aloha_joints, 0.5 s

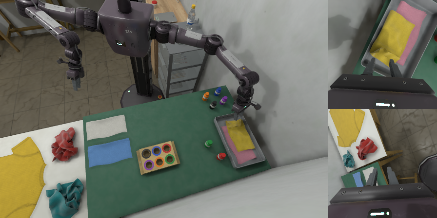R joints 140 60 -132 140 -71 -13 -111, 433 -244 161, 49 -9 -87, -87 -11 -48, 28. L joints 82 87 -83 49 -70 -2 -82, 396 778 86, 25 23 -94, 72 -69 2, 41. Torso joints 736. Base. Camera 911 362 996, -46 -6 -89, -18 98 3
[1.431, 1.512, -1.441, 0.854, -1.213, -0.027, -1.428, 0.37, 2.444, 1.041, -2.300, 2.438, -1.244, -0.219, -1.944, 0.26, 0.736, 0.000, 0.000, 0.000]

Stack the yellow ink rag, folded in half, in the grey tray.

[1.423, 1.473, -1.398, 0.786, -1.271, -0.029, -1.105, 0.37, 2.445, 1.042, -2.300, 2.438, -1.244, -0.219, -1.944, 0.26, 0.736, 0.000, 0.000, 0.000]
